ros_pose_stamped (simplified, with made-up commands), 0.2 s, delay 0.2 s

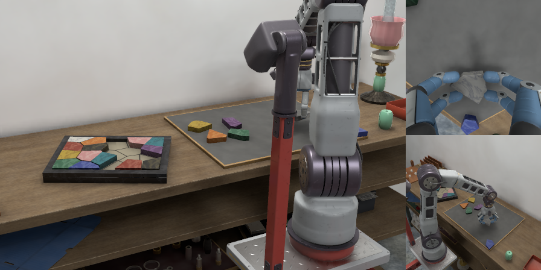R 675 -164 50, 1 -1 -100, 80 -61 1, 38, tips 19 -30 131, 18 24 130, -18 26 130, -18 -27 131. Camera -587 785 620, 83 -41 -38, -44 -90 1
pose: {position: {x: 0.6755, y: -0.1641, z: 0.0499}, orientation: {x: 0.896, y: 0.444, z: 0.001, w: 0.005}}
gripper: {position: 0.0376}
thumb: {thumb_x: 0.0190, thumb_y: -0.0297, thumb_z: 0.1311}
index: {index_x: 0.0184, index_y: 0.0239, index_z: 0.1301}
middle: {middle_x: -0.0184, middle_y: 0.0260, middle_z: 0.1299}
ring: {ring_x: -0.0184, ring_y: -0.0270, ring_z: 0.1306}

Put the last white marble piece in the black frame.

pose: {position: {x: 0.6781, y: -0.0648, z: 0.0615}, orientation: {x: 0.851, y: 0.526, z: 0.003, w: 0.002}}
gripper: {position: 0.0232}
thumb: {thumb_x: 0.0187, thumb_y: -0.0199, thumb_z: 0.1271}
index: {index_x: 0.0184, index_y: 0.0088, index_z: 0.1228}
middle: {middle_x: -0.0184, middle_y: 0.0100, middle_z: 0.1230}
ring: {ring_x: -0.0184, ring_y: -0.0093, ring_z: 0.1226}
